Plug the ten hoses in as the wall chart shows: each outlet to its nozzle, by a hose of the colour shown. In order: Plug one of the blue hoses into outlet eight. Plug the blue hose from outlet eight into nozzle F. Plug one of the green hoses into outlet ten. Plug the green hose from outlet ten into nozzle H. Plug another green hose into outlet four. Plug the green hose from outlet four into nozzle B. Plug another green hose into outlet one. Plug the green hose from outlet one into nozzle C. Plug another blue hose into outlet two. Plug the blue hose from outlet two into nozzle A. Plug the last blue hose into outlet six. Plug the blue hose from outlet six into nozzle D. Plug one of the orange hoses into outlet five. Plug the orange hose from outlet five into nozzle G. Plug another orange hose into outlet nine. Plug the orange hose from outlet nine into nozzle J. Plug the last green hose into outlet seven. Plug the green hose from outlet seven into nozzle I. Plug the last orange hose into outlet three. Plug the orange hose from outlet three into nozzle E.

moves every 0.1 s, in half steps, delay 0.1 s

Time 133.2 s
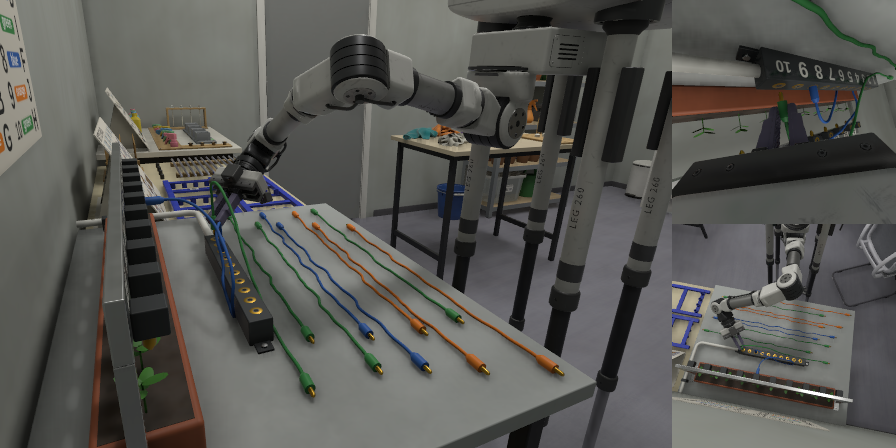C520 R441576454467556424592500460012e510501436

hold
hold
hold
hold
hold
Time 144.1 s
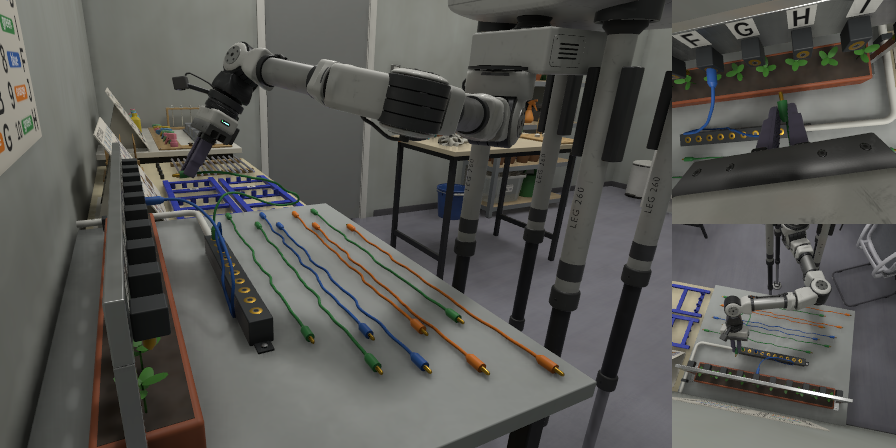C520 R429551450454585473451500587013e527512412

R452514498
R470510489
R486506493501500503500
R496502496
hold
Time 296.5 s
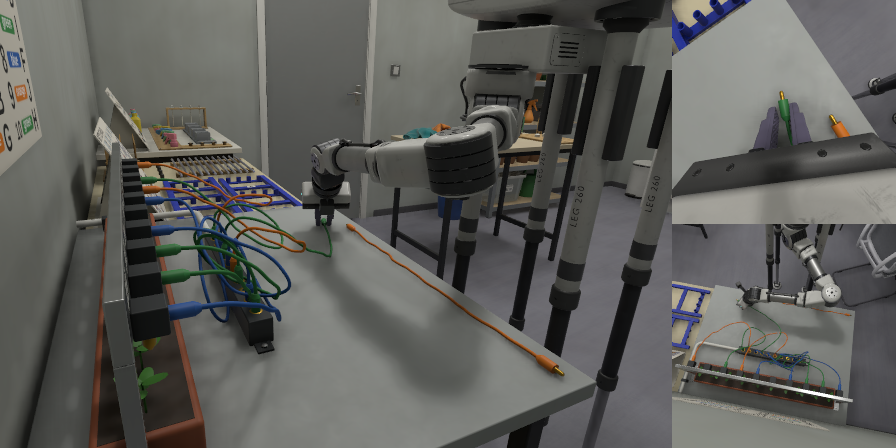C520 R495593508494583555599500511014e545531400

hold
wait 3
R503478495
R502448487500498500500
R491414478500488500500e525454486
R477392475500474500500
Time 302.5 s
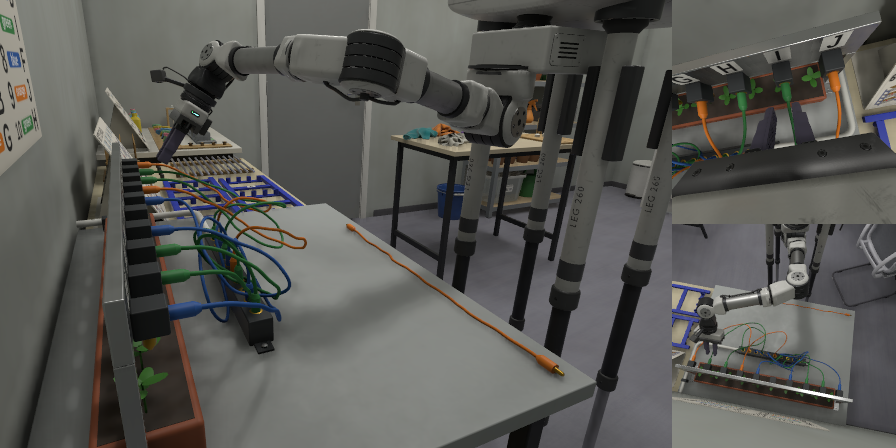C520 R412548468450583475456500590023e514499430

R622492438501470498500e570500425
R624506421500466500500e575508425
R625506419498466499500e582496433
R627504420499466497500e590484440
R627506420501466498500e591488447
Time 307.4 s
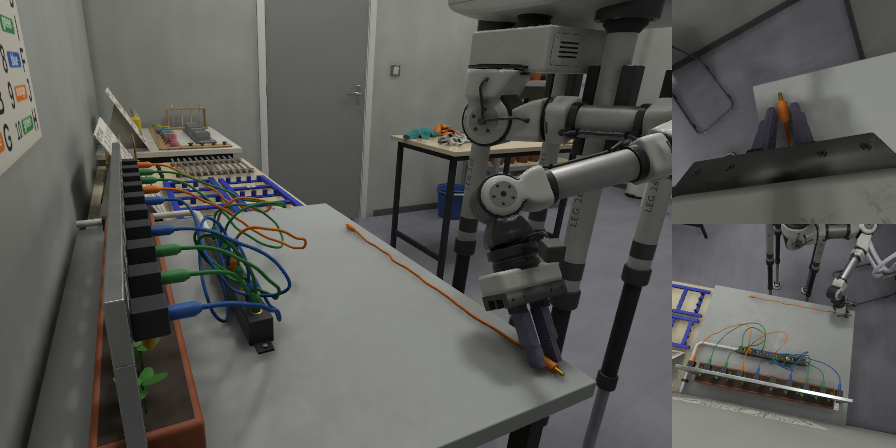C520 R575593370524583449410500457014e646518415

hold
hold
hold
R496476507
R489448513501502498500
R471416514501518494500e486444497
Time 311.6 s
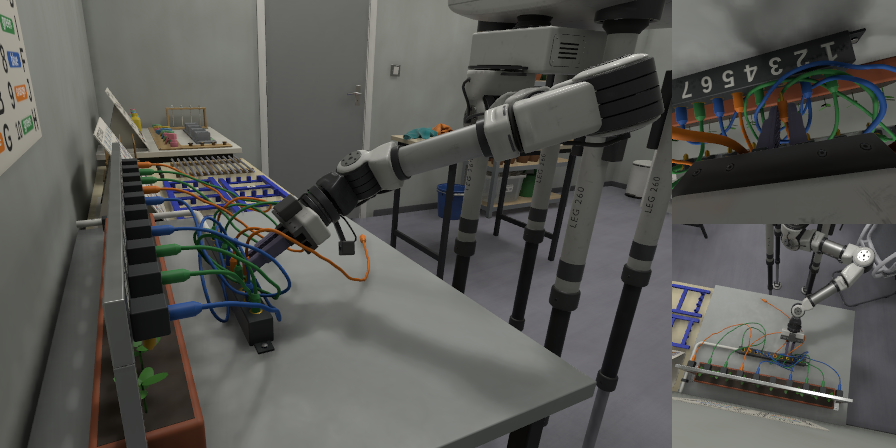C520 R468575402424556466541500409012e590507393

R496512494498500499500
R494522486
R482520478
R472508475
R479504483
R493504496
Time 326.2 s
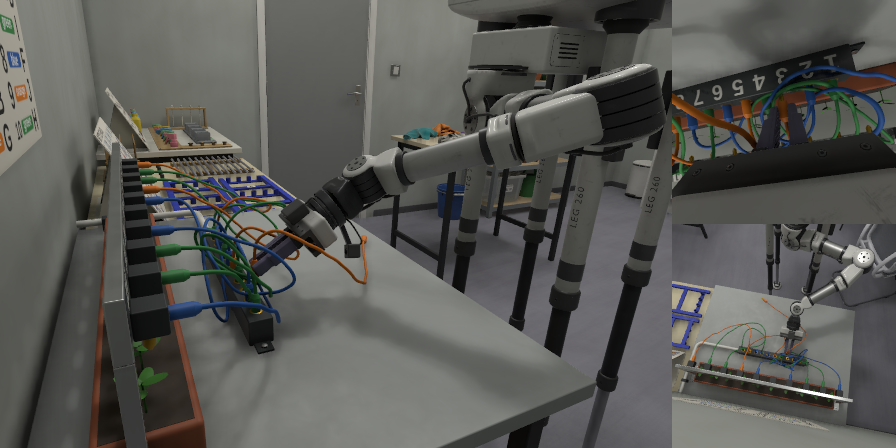C520 R471577405424556466541500409012e591510392

R507490508
R495478491
R484478479
R475488474
R474498476
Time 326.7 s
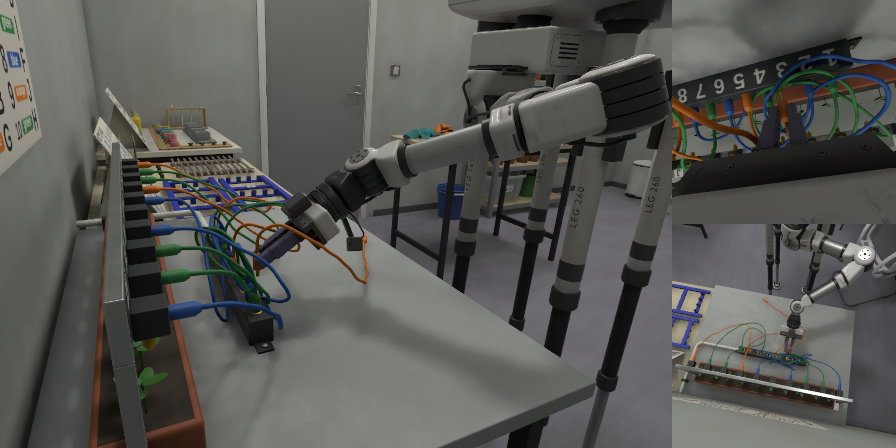C520 R471574405425556466541500409012e592507393

R478500480
R488500488
R493500492
hold
hold
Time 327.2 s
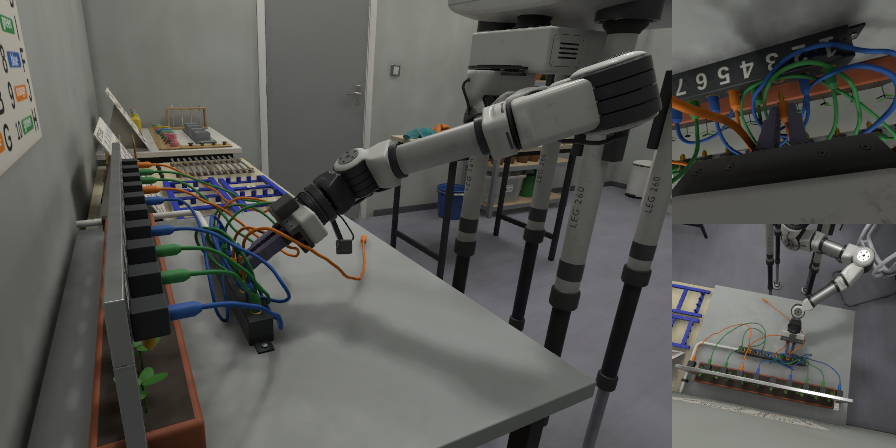C520 R467574401425556466541500409012e589506393

hold
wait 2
R500502500
R500508500
R500518500
R500524500
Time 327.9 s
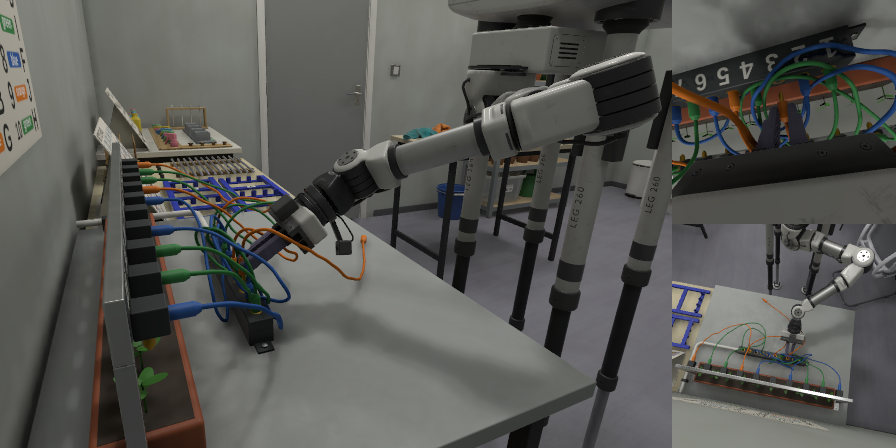C520 R467575401425556466541500409012e589507393

R500526500
R500526500
R500524500
R500524500
R500522500
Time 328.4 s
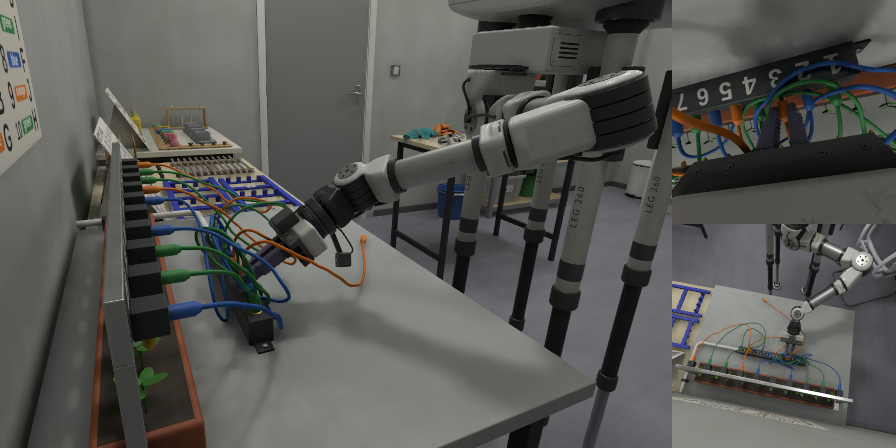C520 R467580401424555466541500409012e589513392

R501522498
R501524498
hold
R500516500
R500518500
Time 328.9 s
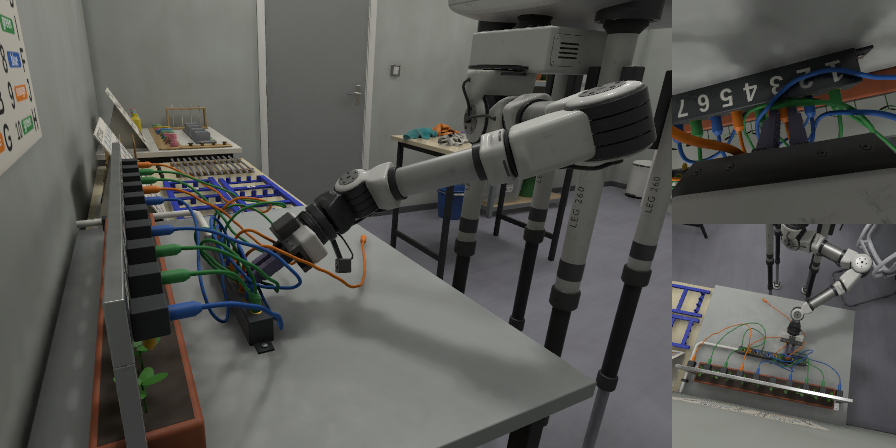C520 R467582401423554466541500409012e589515391

R500520500
hold
hold
hold
hold
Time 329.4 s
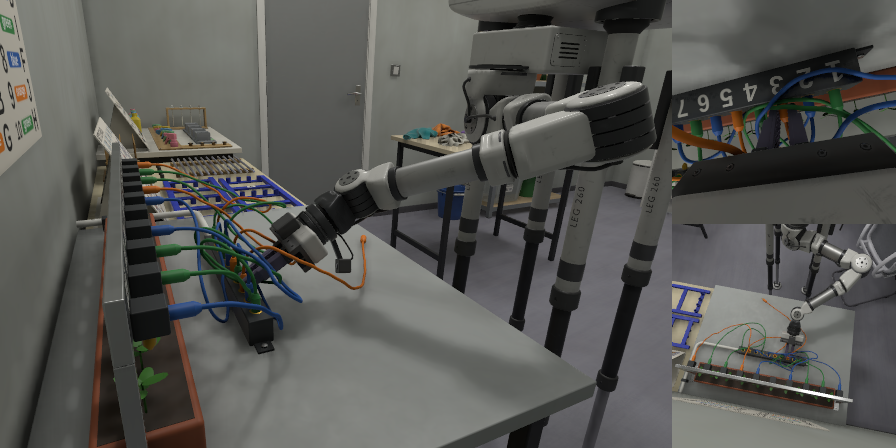C520 R467582401423554465541500409012e589515391

hold
R500502500501500498500
R500502500503500495510
R502502501503500495509
hold
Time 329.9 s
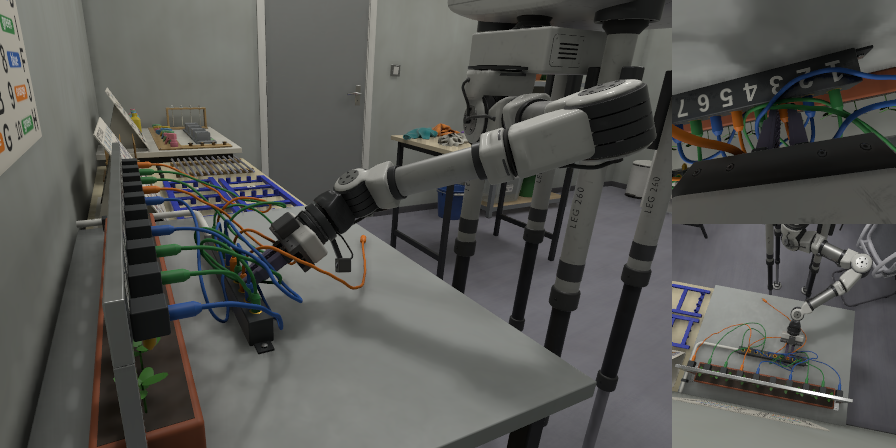C520 R467582401424555466541500409012e589515392

hold
R501498503
R514482507
R527468513
R523472512e535504502
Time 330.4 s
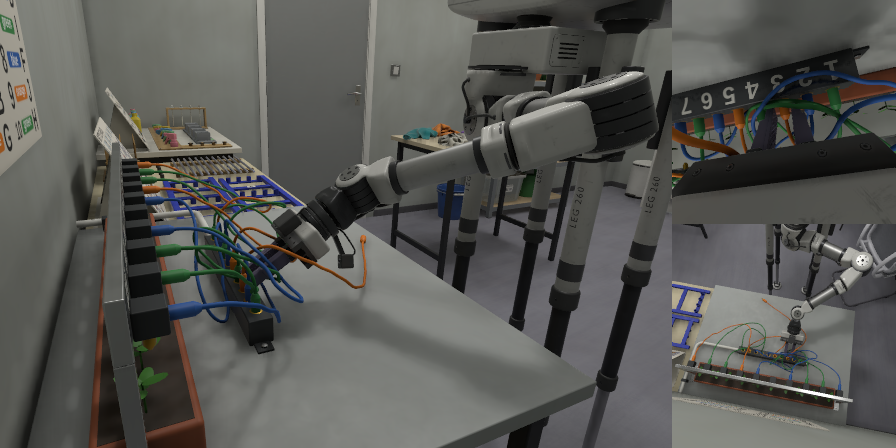C520 R469580402425556466541500409021e589512392

R511488505e530546497
Re529576496
Re523576498
Re519580503
Re517580506
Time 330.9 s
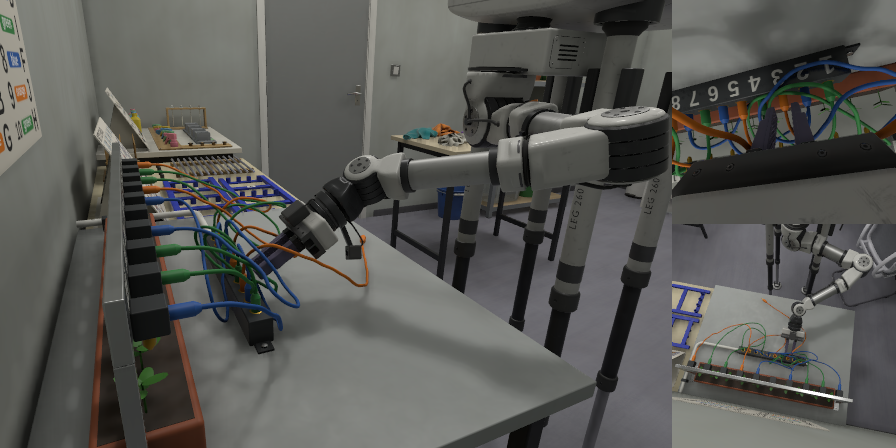C520 R471577403425556466541500409021e597522392

Re515584510
R500502500e513582513
R504496504503500499505e514580516
R525464517508498497500e521544512
R547428532515494492500e520482501
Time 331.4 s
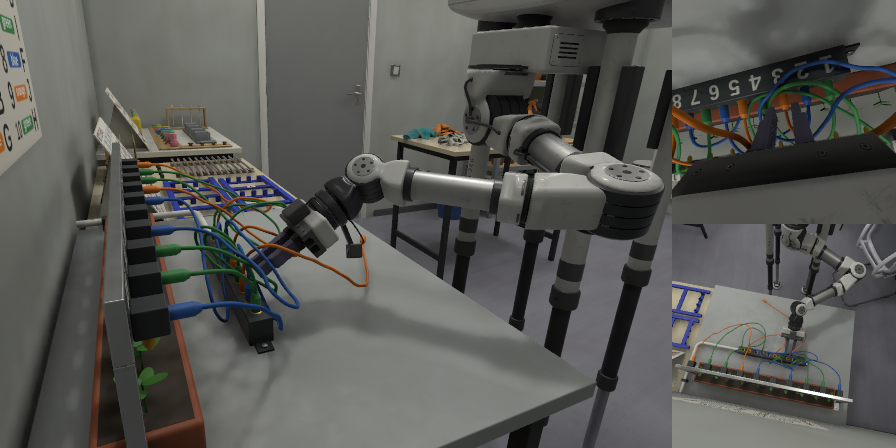C520 R471576403425557466541501409021e601542394

R553402546532486485500e504432488
R548396561550480476500
R549406582562476468500
R556422599567474464500
R562452613567474464500
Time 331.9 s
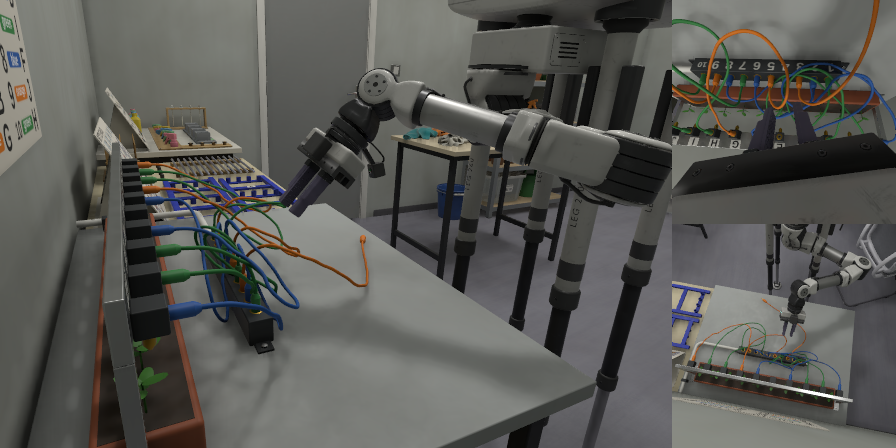C520 R484553418441579482556524421026e599530392

R567478622564474465500e467476495
R569498626559472462500e469484496
R570504624554472458500e464486496
R569516623551470451500e457494497
R567534618549468446500e462506497
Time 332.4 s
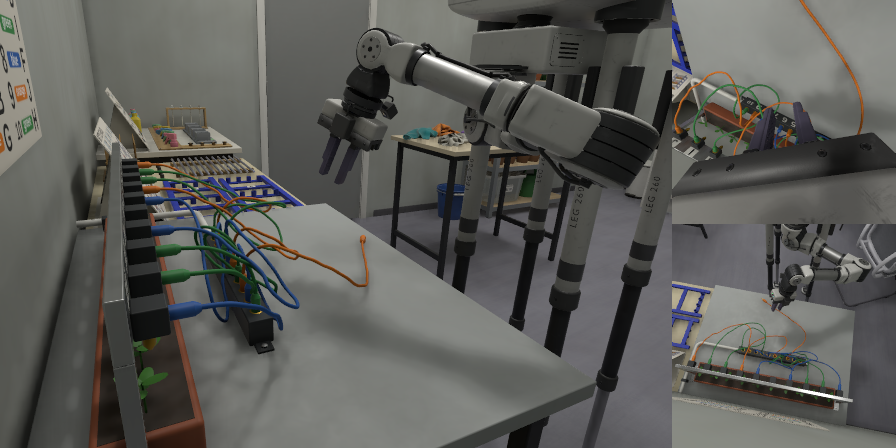C520 R501549448469594517581535454026e591523391

R565566603550466444500e477536502
R560590590549468446500e496568504
R554606576541472453500e513584506
R542606563532478462500e515584510
R525586544520486477500e513562511
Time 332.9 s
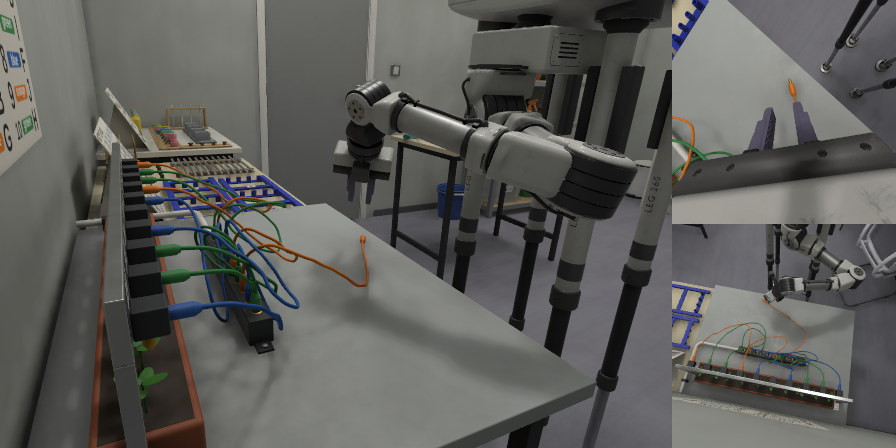C520 R516569472501587549599507487026e587534392

R512560526510494489500
R504534511
R503516504500500500500
R502506501
hold
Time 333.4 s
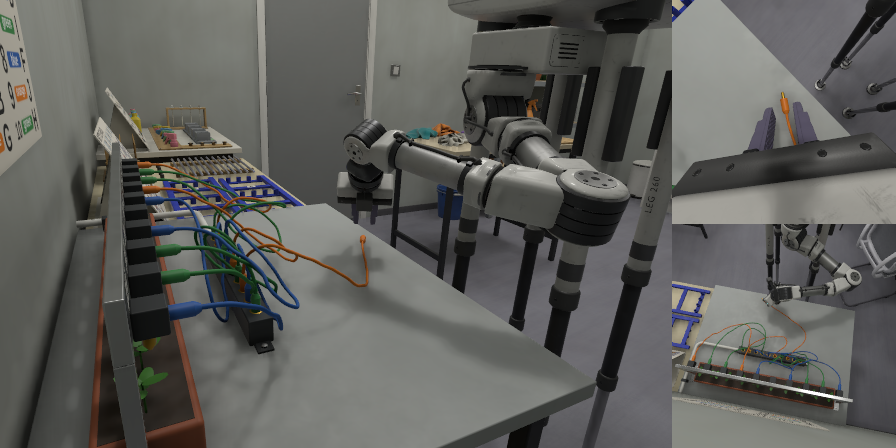C520 R518581477505583556600500491026e589544393

hold
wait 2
R497522505
R496544509
R496550512
R499544511
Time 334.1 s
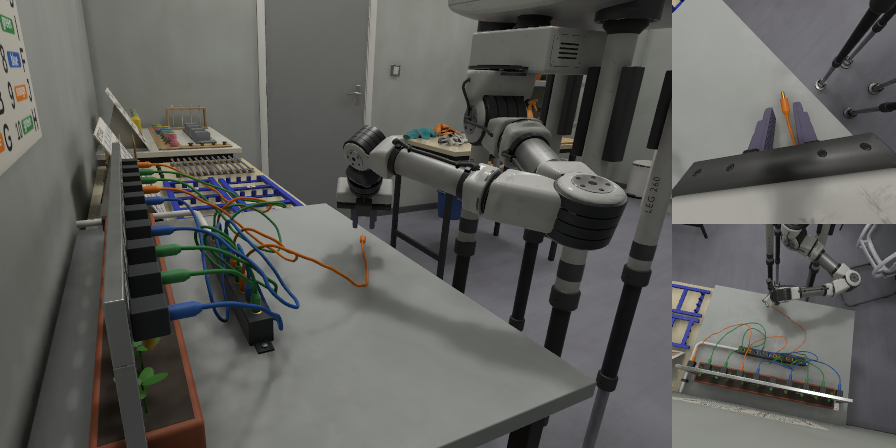C520 R518585478505583556600500491026e589547394

R502536510
R501530507
R500518504
Re498496499
hold
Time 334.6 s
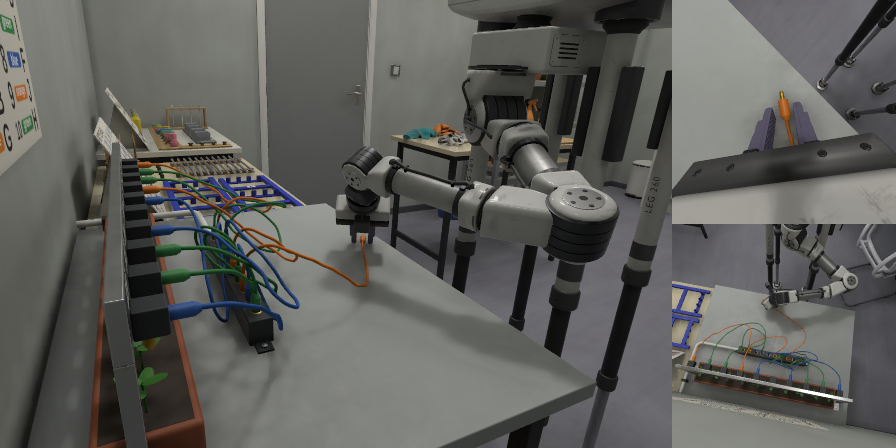C520 R518593480505583556600500491026e588551395

R500500500500502500474
hold
hold
hold
hold
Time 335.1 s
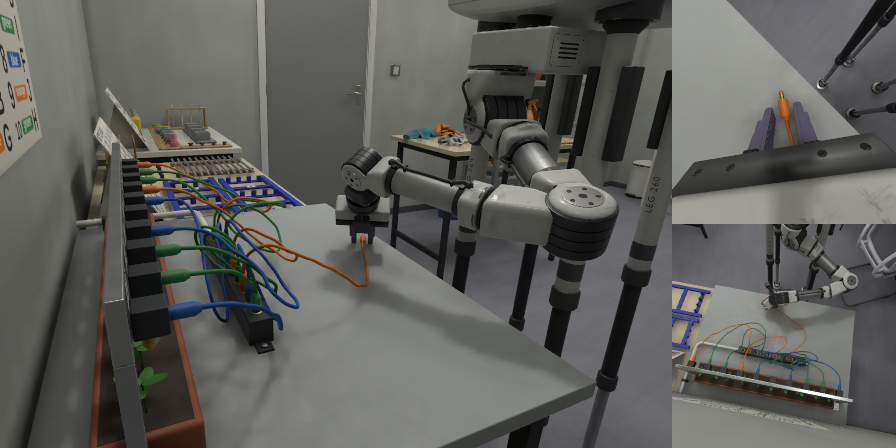C520 R518593480505583556600500491026e588550395

hold
hold
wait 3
R499476493
R496450485500498500500
R485418472500488500500
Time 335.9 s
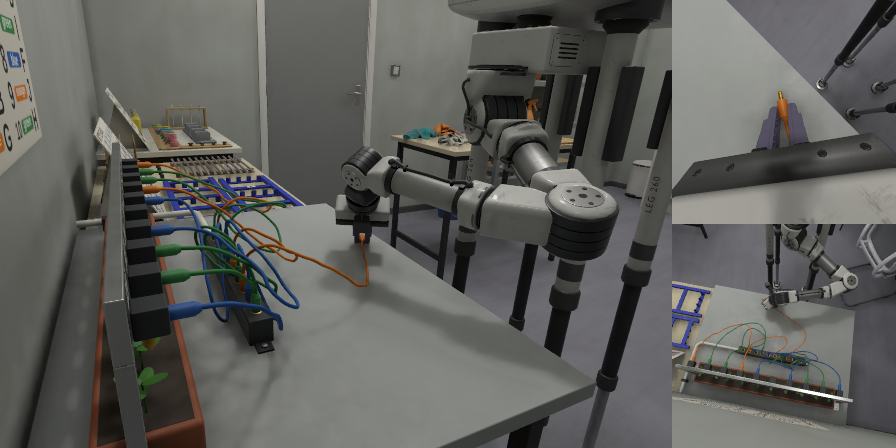C520 R518592480505583556600500491013e588550395

R469398463500476500500e506448487
R450384453500456500500e508438488
R434382448500436500500e514430489
R428388442500422500500e522428491
R426400437500416500500e525420495
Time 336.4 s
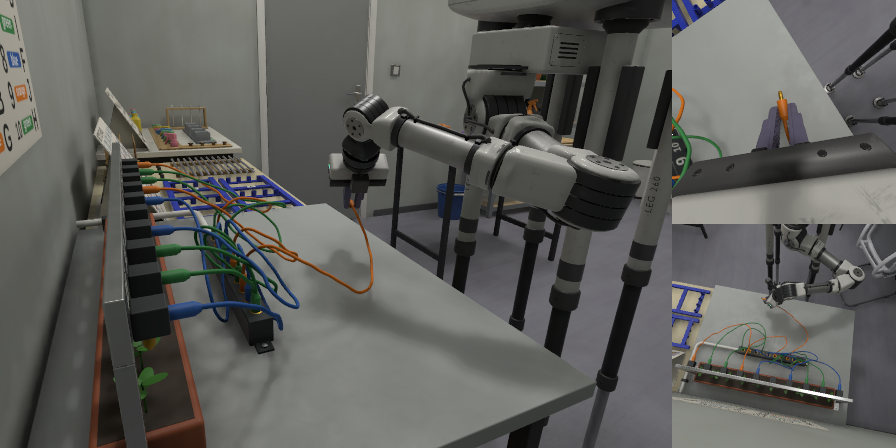C520 R509567470489583554598500519013e590537392

R423422426502414501500e523424498
R416444414502414501500e515430501
R411474405500416500500e502442501
R407488398499418502500e487442503
R406500396499422502500e474446503
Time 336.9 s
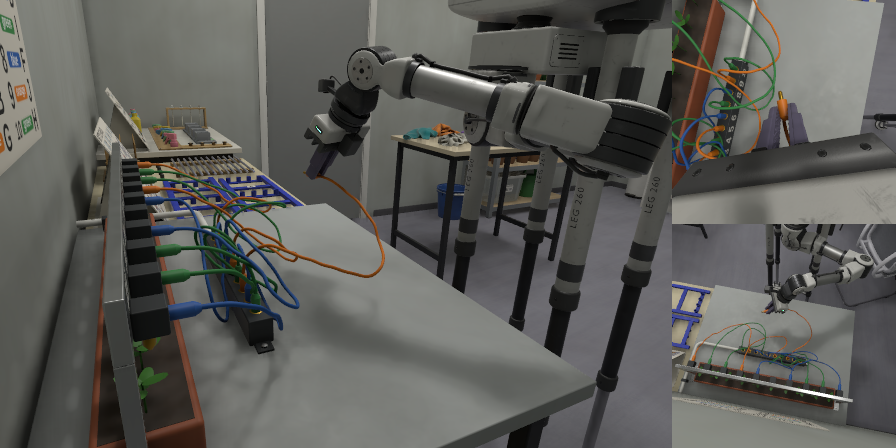C520 R489549450456583534560499580013e594519392

R406504393497422501500e456450503
R404506392497422501500e439450506
R402504391497422501500e427452508
R406504393497426501500e416460512
R409506399497430501500e411474514
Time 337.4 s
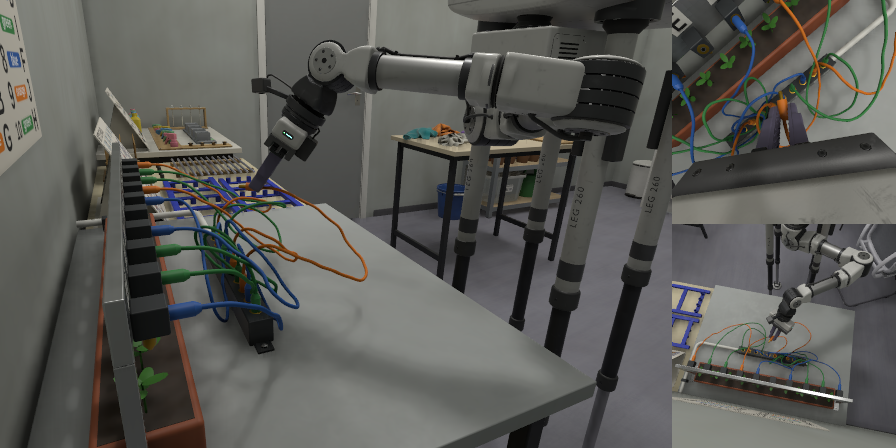C520 R465550423444583499497500600013e582506393

R418510417499446502500e417486515
R428514438500464500500
R442516456498482499500
R456518472498492499500
R472514484
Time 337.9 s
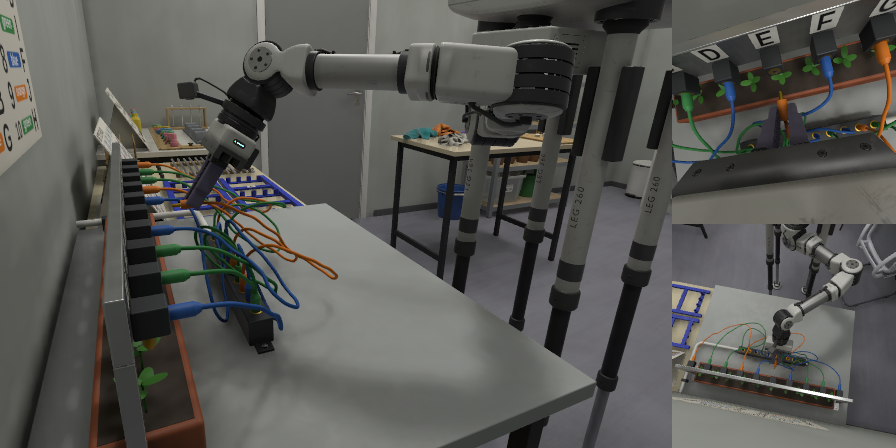C520 R446552404450583477457500590013e563503396

R486508493
hold
hold
R500500500500500500500
R500500500
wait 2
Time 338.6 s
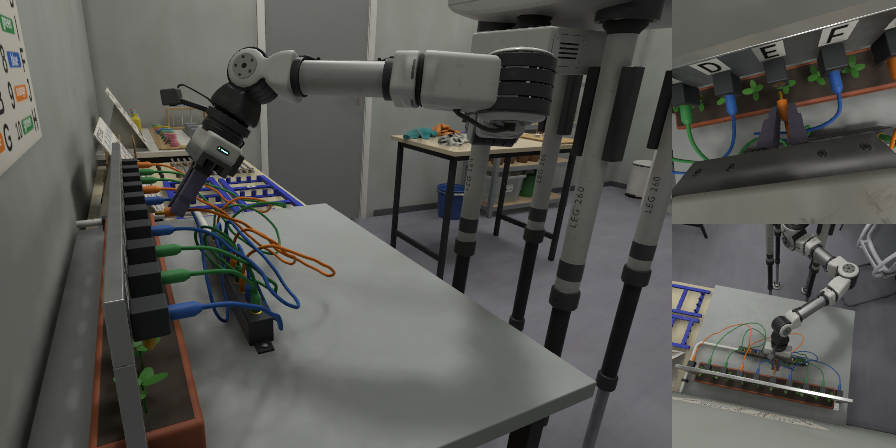C520 R442554402450583475456500590013e559505396

R498500499
R493500496501500498500
R486500493
R479500492
R478500489
R478500489
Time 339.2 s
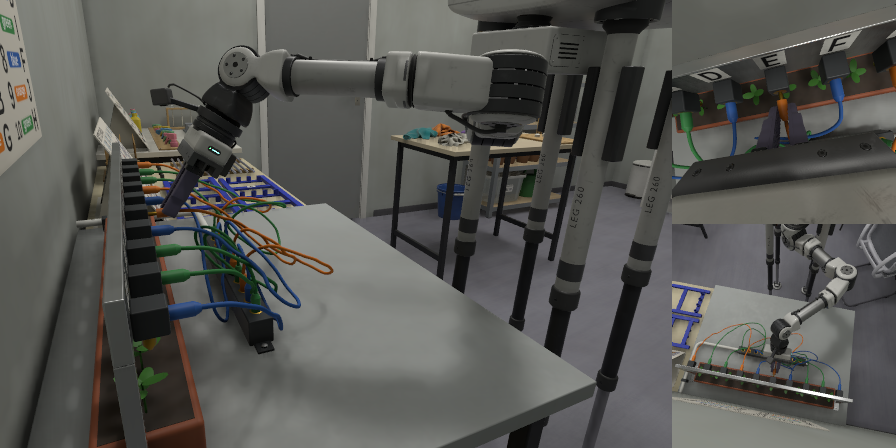C520 R439554400451584476456500590013e557506397

R478500489
R482500491
R482500491
R482502491
R482502491
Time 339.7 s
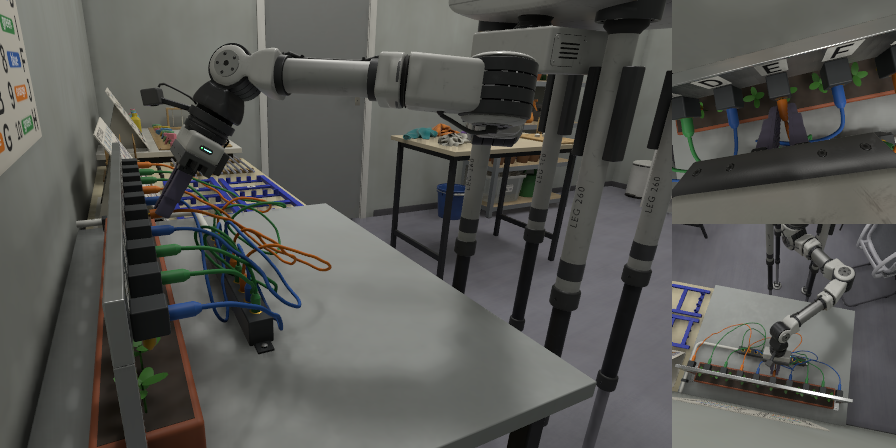C520 R437554399452585476456500590013e554507398

hold
R487500491
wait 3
R500502500499500502500
R502500501498500504510
R501500503498500504508
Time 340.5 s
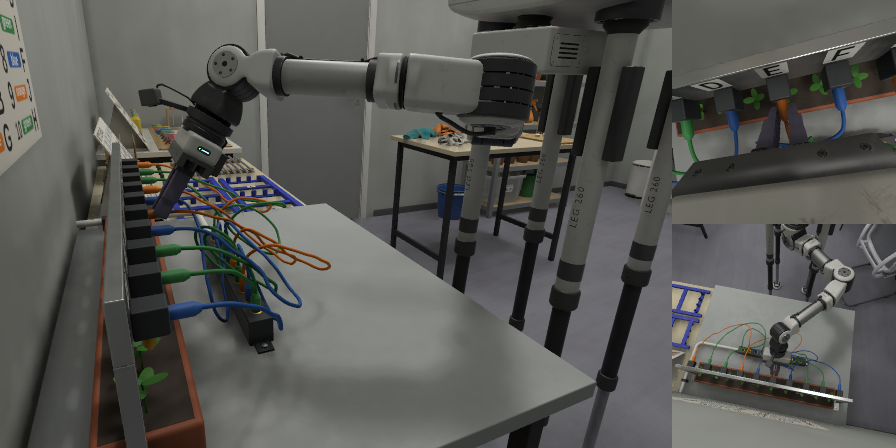C520 R437554399452584476456500590013e554507398

hold
hold
hold
hold
R503496499
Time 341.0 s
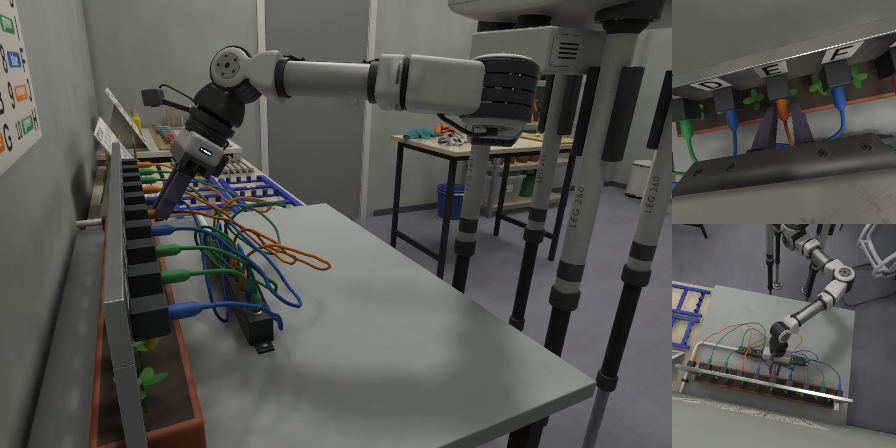C520 R437554400451584476456500590021e554507398

R517482506
R537464516
R565446527501500498500e553462493
R590438535503500495500e568452493
R612444535506500487500e579454494
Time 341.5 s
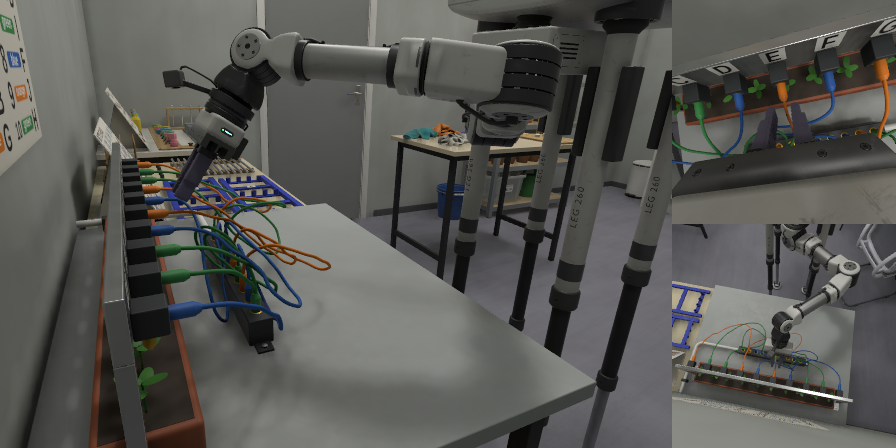C520 R446546403451584476456500590021e560503397

R626454533510500480500e581460498
R631462533512500477500e580470500
R624466532512500477500e576472504
R599472525510500480500
R570482517507500486500
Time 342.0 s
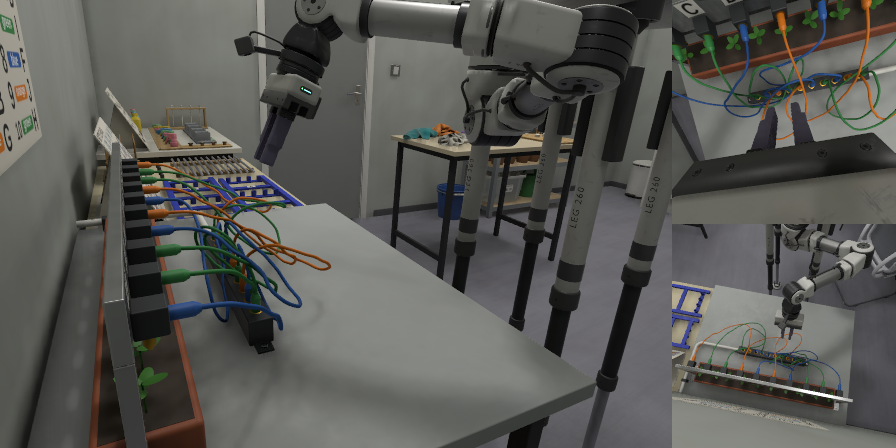C520 R477535412465592483456500590021e581494396

R538490510
R518496504
R505498503501500498500
hold
hold
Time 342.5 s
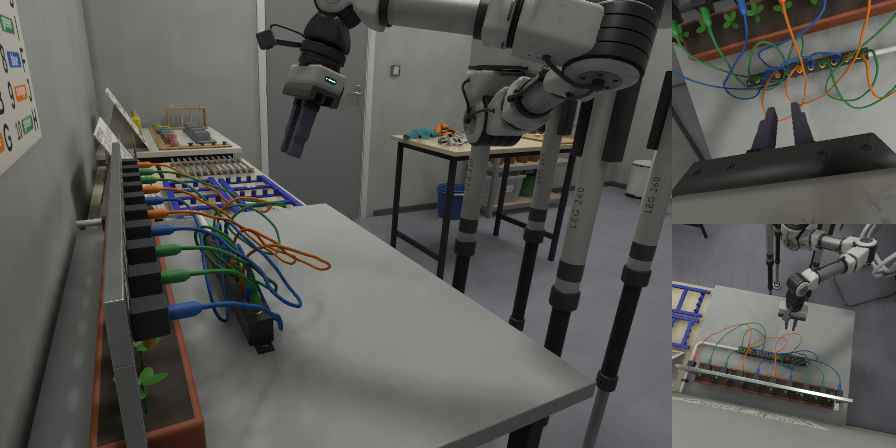C520 R484533414469594485456500590021e587492397

hold
hold
hold
hold
hold
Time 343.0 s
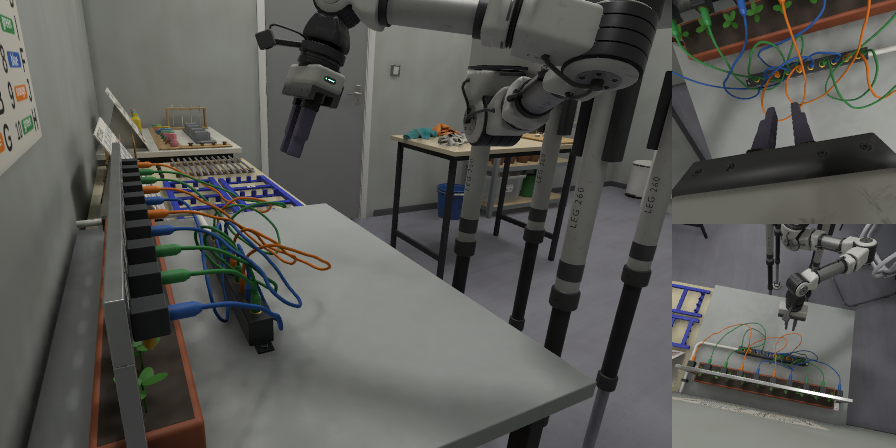C520 R484533414469594485456500590021e587492397

hold
hold
hold
hold
hold
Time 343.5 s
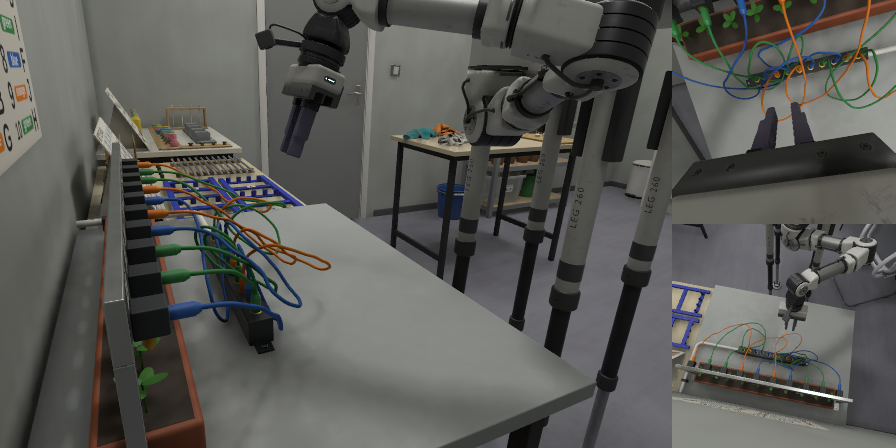C520 R484533414469594485456500590021e587492397

done
